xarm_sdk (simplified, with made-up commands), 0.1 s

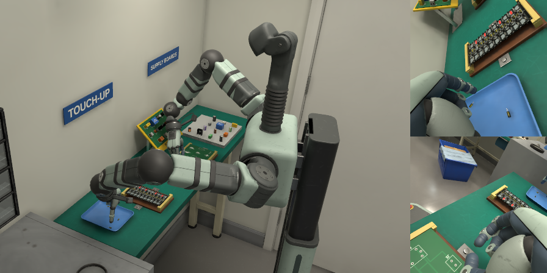R 375 -264 59, -40 2 -92, 6 100 0, 4, tips 14 27 91, 15 51 92, 5 37 62, -8 34 55. L 523 112 49, -1 0 -100, -13 99 0, 61, tips 12 11 103, 13 -89 104, 5 -37 62, -8 -34 56. Base. Camera 89 1257 1049, 11 -86 -49, -98 -18 8
right.set_servo_cartesian([374.6, -264.3, 59.1, -179.8, -23.6, 176.8])
right.set_gripper_position(44)
right.move_thumb(14.4, 27.3, 90.7)
right.move_index(15.3, 51.4, 92.0)
right.move_middle(5.1, 36.8, 62.0)
right.move_ring(-8.1, 33.6, 55.3)
left.set_servo_cartesian([523.2, 111.9, 49.4, 179.9, -0.8, -172.5])
left.set_gripper_position(645)
left.move_thumb(12.4, 11.0, 103.0)
left.move_index(12.9, -89.0, 103.7)
left.move_middle(5.0, -36.5, 62.3)
left.move_ring(-8.3, -34.2, 55.5)
base.move(0.0, 0.0, 0.0)

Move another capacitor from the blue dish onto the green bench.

right.set_servo_cartesian([374.6, -264.2, 59.1, -179.9, -23.6, 176.8])
right.set_gripper_position(48)
right.move_thumb(14.2, 26.7, 90.4)
right.move_index(15.2, 51.5, 92.0)
right.move_middle(5.0, 36.8, 62.1)
right.move_ring(-8.2, 33.6, 54.9)
left.set_servo_cartesian([523.4, 110.9, 49.3, 179.9, -0.9, -176.3])
left.set_gripper_position(505)
left.move_thumb(12.4, 0.4, 101.5)
left.move_index(12.4, -79.0, 102.2)
left.move_middle(5.2, -36.8, 62.0)
left.move_ring(-8.4, -33.9, 56.0)
base.move(-0.1, 0.0, 0.0)
